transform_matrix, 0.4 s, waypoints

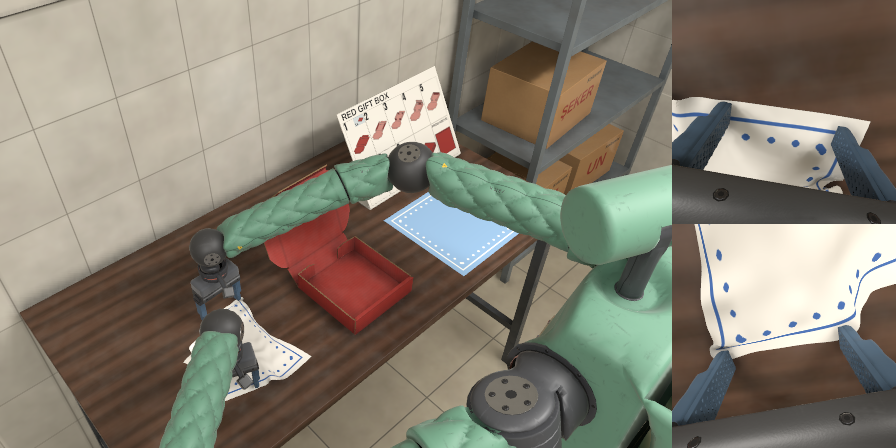R 845 291 13, 0 0 -100, -2 100 0, 91. L 631 411 13, 0 0 -100, 41 91 0, 89. Base. Camera -81 777 1214, 53 -51 -68, -70 -72 0
right matrix: -1.000 -0.020 -0.004 0.845 -0.020 1.000 0.000 0.291 0.004 0.000 -1.000 0.013; gripper: 0.091
left matrix: -0.914 0.406 0.000 0.631 0.406 0.914 0.000 0.411 0.000 0.000 -1.000 0.013; gripper: 0.089
base: 0.000 0.000 0.000

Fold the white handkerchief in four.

right matrix: -1.000 -0.018 -0.002 0.845 -0.018 1.000 -0.001 0.290 0.002 -0.001 -1.000 0.006
left matrix: -0.930 0.367 -0.006 0.625 0.367 0.930 0.004 0.417 0.007 0.002 -1.000 0.007
